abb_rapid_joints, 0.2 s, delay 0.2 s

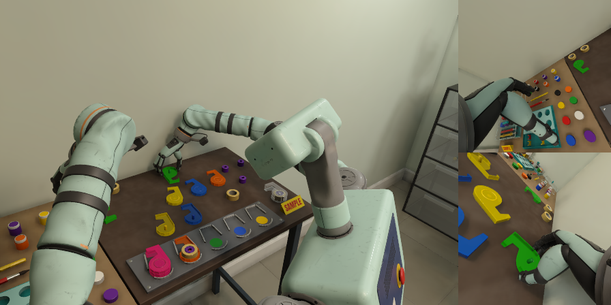R joints 101 63 -71 54 142 -76 -28, 726 -276 14, 0 0 -100, 53 85 0, 45, tips 13 10 104, 18 68 105, 3 67 105. L joints 123 75 -56 103 126 -121 96, 576 203 254, 0 0 -100, -100 0 0, 81, tips 13 10 103, 18 -89 104, 3 -90 105. Torso joints 76. Base. Camera 88 579 689, 38 -78 -49, -88 -47 6
T_ROB_R: MoveAbsJ [100.7,62.9,-71.2,54.2,141.9,-76.4,-28.3], vmax, fine, tool0;
T_ROB_R: g_MoveTo 44.6;
T_ROB_R: Set_thumb [12.6,10.4,104.5];
T_ROB_R: Set_index [17.7,68.3,105.3];
T_ROB_R: Set_middle [3.2,67.0,104.7];
T_ROB_L: MoveAbsJ [122.9,75.3,-55.5,102.5,126.3,-120.7,96.1], vmax, fine, tool0;
T_ROB_L: g_MoveTo 80.6;
T_ROB_L: Set_thumb [12.7,10.3,103.3];
T_ROB_L: Set_index [17.8,-89.1,104.2];
T_ROB_L: Set_middle [3.4,-89.6,105.2];
Set_torso [75.7];
Set_base [0.0,0.0,0.0];

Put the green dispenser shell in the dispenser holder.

T_ROB_R: MoveAbsJ [103.4,63.7,-70.9,54.8,142.1,-79.1,-24.6], vmax, fine, tool0;
T_ROB_R: g_MoveTo 29.6;
T_ROB_R: Set_thumb [13.9,27.2,102.5];
T_ROB_R: Set_index [16.9,56.0,104.1];
T_ROB_R: Set_middle [3.3,61.0,103.8];
Set_base [-0.1,-0.1,0.0];
